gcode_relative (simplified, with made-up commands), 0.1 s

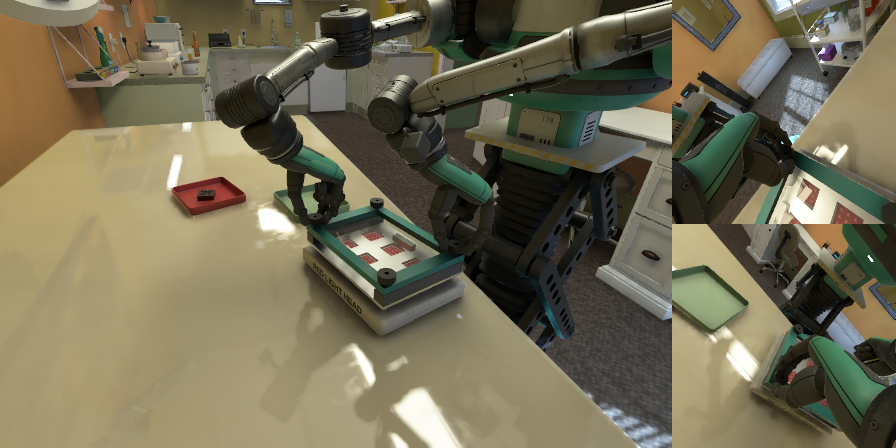R 488 -103 96, 1 0 -100, -100 2 -1, 17, tips 17 31 125, 24 62 126, 6 64 126, -10 43 56, -22 42 51. L 364 91 96, -1 -1 -100, 77 -64 0, 16, tips 14 -31 123, 23 -63 125, 6 -62 124, -10 -43 56, -22 -42 51. Base. Camera 780 372 380, -51 -72 -47, -82 58 1

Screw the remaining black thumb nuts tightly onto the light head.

T1 G91 G1 X-0.4 Y-0.2 Z0.1 A-0.1 B0.0 C-8.6 S2.0
T1 M100 (middle) 0.1 0.9 0.3
T2 G91 G1 X0.6 Y0.0 Z0.0 A0.1 B-0.1 C-12.0 S1.1
